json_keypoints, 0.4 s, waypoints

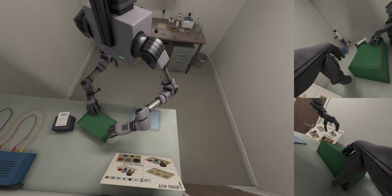R 328 -81 55, 28 60 -75, 57 52 64, 95, tips 15 -7 124, 25 101 126, 5 105 124, -16 109 121, -39 99 105. L 389 194 175, 32 -38 -87, -56 66 -50, 64, tips 15 -7 124, 24 -86 126, 5 -86 125, -14 -86 122, -36 -86 109. Base. Camera 468 428 938, -47 -22 -86, -52 85 7
{"right": {"points": [294.5, -153.8, 144.9, 295.8, -111.4, 18.9, 360.5, -51.3, 91.8], "thumb": [15.2, -6.7, 124.3], "index": [25.4, 100.6, 125.5], "middle": [5.0, 105.0, 124.4], "ring": [-16.4, 109.0, 121.0], "little": [-39.1, 99.1, 104.7]}, "left": {"points": [350.1, 239.2, 278.8, 365.4, 221.1, 154.0, 412.4, 166.0, 195.8], "thumb": [14.9, -7.3, 124.1], "index": [24.0, -85.8, 125.7], "middle": [5.0, -86.1, 125.1], "ring": [-14.3, -86.2, 121.6], "little": [-36.3, -86.3, 109.4]}, "base": [0.0, 0.0, 0.000]}

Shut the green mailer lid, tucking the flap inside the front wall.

{"right": {"points": [292.4, -159.0, 172.5, 294.0, -115.8, 47.8, 356.5, -57.9, 117.0], "thumb": [15.1, -6.9, 124.3], "index": [25.5, 100.1, 125.7], "middle": [5.0, 95.8, 125.7], "ring": [-16.3, 106.3, 121.6], "little": [-40.2, 102.3, 102.7]}, "left": {"points": [349.9, 239.2, 278.8, 365.1, 221.1, 153.9, 412.2, 166.0, 195.6], "thumb": [15.0, -6.9, 124.1], "middle": [5.0, -86.2, 125.2], "ring": [-13.8, -85.6, 121.6], "little": [-35.8, -86.0, 109.4]}, "base": [-0.2, 0.0, 0.000]}
